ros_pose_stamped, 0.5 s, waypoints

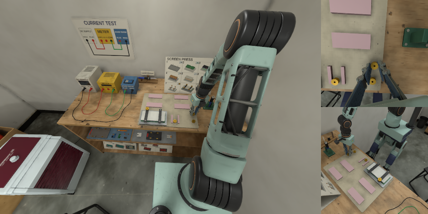R 477 -90 39, 1 0 -100, 29 -96 0, 24. Base. Camera -3 138 689, 63 3 -78, 4 -100 0
pose: {position: {x: 0.4774, y: -0.0899, z: 0.0385}, orientation: {x: 0.989, y: 0.147, z: 0.005, w: 0.001}}
gripper: {position: 0.0241}
base: {forward: 0.0000, left: 0.0000, turn_left: 0.000}

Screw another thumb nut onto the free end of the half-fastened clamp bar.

pose: {position: {x: 0.4605, y: -0.0284, z: 0.0950}, orientation: {x: 0.961, y: 0.277, z: 0.004, w: 0.001}}
gripper: {position: 0.0149}
